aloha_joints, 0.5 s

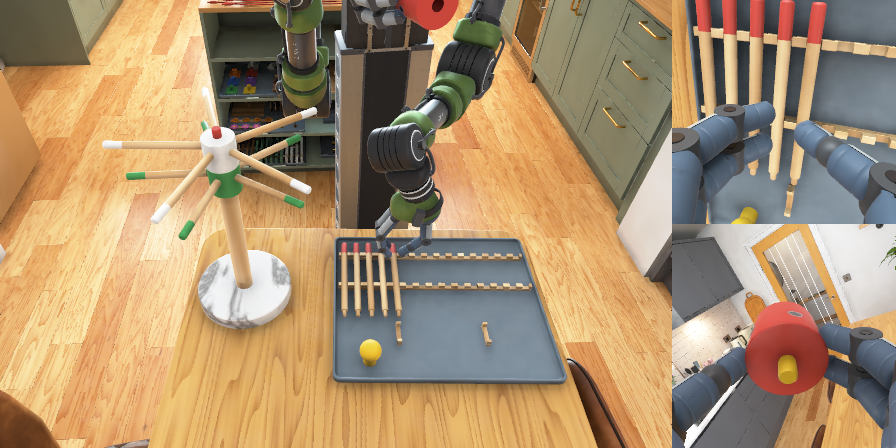R joints 7 19 136 69 -62 80, 618 -144 1549, 97 25 6, 26 -89 -38, 42, tips 0 -29 144, 12 30 147, -12 30 147. L joints -37 30 69 -25 -111 -69, 537 -105 1041, -4 -22 -97, 15 96 -23, 13, tips 0 15 145, 12 -14 146, -12 -14 147. Torso joints 816. Base. Camera 1198 -315 1762, -71 10 -69, 14 99 0
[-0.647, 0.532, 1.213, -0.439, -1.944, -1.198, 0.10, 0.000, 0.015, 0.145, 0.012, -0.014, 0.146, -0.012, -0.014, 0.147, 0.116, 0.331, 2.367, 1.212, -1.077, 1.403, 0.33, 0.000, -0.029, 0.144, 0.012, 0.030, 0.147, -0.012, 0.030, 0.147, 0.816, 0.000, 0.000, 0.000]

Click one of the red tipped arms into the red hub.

[-0.642, 0.526, 1.179, -0.439, -1.897, -1.191, 0.10, 0.000, 0.015, 0.146, 0.012, -0.014, 0.146, -0.012, -0.014, 0.147, 0.104, 0.259, 2.345, 1.251, -1.040, 1.302, 0.22, 0.000, 0.000, 0.133, 0.012, 0.003, 0.138, -0.012, 0.003, 0.138, 0.816, 0.000, 0.000, 0.000]
